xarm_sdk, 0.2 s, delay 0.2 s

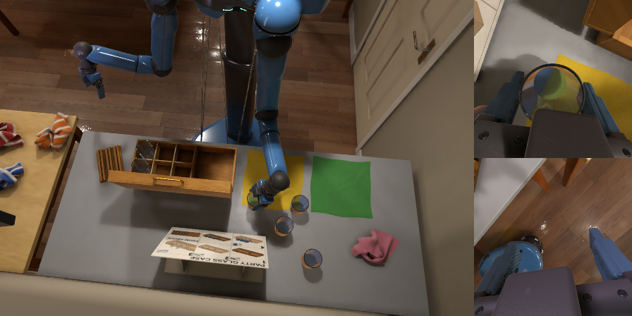R 325 -550 1002, 24 -6 -97, -24 -97 0, 93. L 437 352 925, 22 -30 -93, -82 -57 -1, 75. Base. Camera 797 452 2255, -35 -18 -92, -46 89 0
right.set_servo_cartesian([325.0, -550.2, 1001.5, -179.9, -14.1, -13.7])
right.set_gripper_position(845)
left.set_servo_cartesian([436.7, 352.1, 925.2, -179.5, -21.8, -55.4])
left.set_gripper_position(682)
base.move(0.0, 0.0, 0.0)

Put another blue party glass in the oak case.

right.set_servo_cartesian([325.0, -550.3, 1001.4, -179.9, -14.1, -13.7])
left.set_servo_cartesian([392.9, 338.5, 931.0, -179.9, -21.9, -46.7])
left.set_gripper_position(593)
base.move(0.0, 0.1, 0.0)
